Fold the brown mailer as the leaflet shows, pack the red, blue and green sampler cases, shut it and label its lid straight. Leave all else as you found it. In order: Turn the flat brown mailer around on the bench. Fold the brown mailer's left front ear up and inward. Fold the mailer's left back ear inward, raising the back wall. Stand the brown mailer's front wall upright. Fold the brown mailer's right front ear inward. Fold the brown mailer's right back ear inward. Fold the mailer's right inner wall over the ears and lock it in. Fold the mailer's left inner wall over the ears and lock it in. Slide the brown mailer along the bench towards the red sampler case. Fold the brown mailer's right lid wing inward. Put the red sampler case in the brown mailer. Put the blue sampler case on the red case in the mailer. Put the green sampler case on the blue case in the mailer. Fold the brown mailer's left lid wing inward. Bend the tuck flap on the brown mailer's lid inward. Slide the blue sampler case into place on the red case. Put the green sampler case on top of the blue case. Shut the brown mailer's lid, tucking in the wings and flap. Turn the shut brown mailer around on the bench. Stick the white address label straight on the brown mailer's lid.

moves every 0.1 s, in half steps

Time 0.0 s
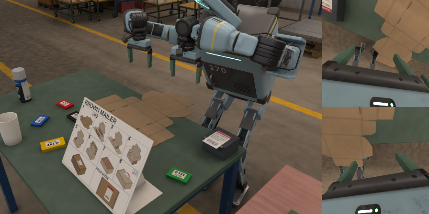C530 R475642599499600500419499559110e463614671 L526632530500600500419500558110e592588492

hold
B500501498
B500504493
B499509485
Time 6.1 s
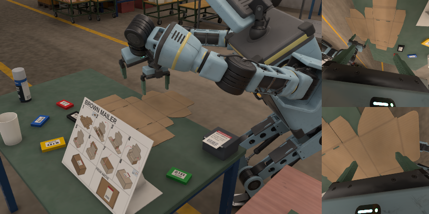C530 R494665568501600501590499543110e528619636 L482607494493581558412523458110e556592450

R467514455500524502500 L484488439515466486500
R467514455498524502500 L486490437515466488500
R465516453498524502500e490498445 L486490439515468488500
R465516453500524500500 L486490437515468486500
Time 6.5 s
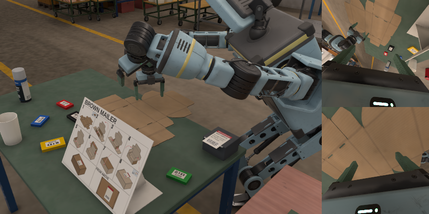C530 R487668558500600500596500526110e525620624 L479605480485575565428536441110e558593446

R465514453500524500500 L488490437517468486500
R465514455500524502500 L491492435517468488500
R465514453500524502500 L495494432517468486500
R467514453500524502500 L497494432517468486500
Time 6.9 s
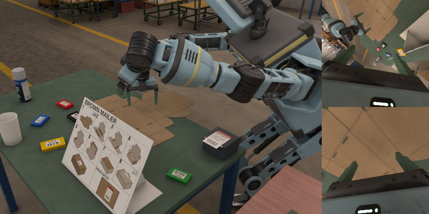C530 R479671548500600500600500508110e525620609 L477603466477568569448551432110e560594443

R465514453500522502500 L497494432519468486500
R465514453498522502500 L495494430519468488500
R467514457498522500500 L495494436517470488500
R479508474500514500500 L498496460509480493500
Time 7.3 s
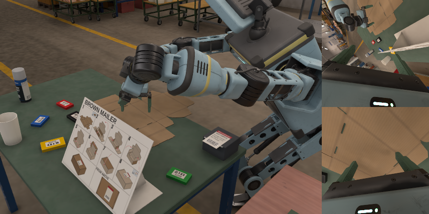C530 R472674538501600500600499491110e528621591 L477602452466561571470565430110e562595439

L501498486
R496500500500502502500 L500500500
hold
R500500500
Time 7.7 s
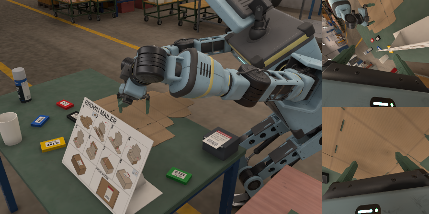C530 R471675537500600500599500489110e529621587 L477601450464561571472566430110e563595439

hold
hold
R506526501 L503510512494506501500
R510548503 L506518521488512501496
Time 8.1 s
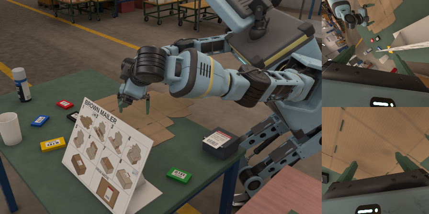C530 R472676537500600500599500489110e529622589 L477602451465562570471564429110e563595438

R508550503 L506524523484514502500
R502532502 L506522523484514502500
R502520498 L508522523484512502500e503496494
R504520500500496502500e499506508 L506524523484512502496e506496495
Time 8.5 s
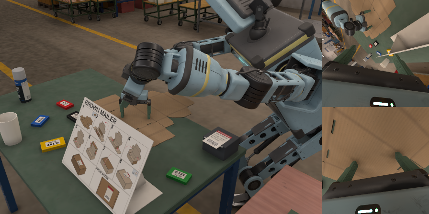C530 R473682537501600500599499489110e528625590 L479607456471570566463555425106e564595437

R524522502500482500500e492506537 L506524523486514501500e503498494
R547522507502468500500 L506522523486514501500
R562522512502460500500 L508524523484514502500
R561522510500458500500 L508520523486514503497
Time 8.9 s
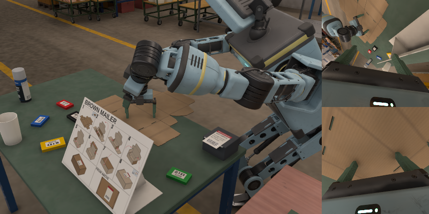C530 R480681538500600500600500507110e526625600 L480612461477577560455546424102e564595436

R557522508500458500500 L510524523486514501500
R555522506502458500500 L512526521486514501500
R553522507502458500500 L512524523486516501500
R553522505500458500500 L512524523486516501496
